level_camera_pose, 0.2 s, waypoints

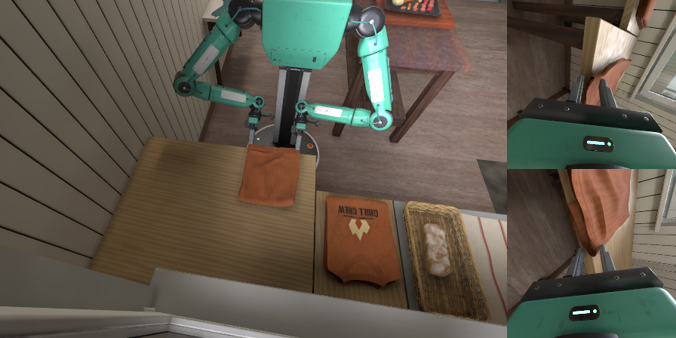R -23 1052 789, -14 51 -85, -9 -86 -50, 30. L 216 1055 750, -14 51 -85, -9 -86 -50, 30. Base. Camera 1871, -1 86 51, 100 1 0
R494763447486551415491414450030 L554764438486551415491414450030 B500500500

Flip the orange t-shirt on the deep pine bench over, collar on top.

hold
